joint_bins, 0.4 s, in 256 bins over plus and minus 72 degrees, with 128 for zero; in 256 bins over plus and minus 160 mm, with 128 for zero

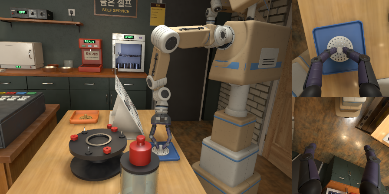R joints 142 4 -117 78 -84 54 64, 385 -139 474, 0 0 -100, 0 100 0, 126, tips 0 -74 146, 0 74 147. L joints -11 91 -57 106 -43 -23 -20, 6 584 31, -31 21 -93, 55 83 0, 12, tips 0 13 146, 0 -16 146. Torso joints 607. Base. Camera -589 1095 480, 79 -55 -27, -56 -82 4

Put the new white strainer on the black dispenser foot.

128 128 128 128 128 128 128 255 128 128 128 128 128 128 128 137 127 136 129 130 132 0 128 123 125 128 135 125 128 128 128 128
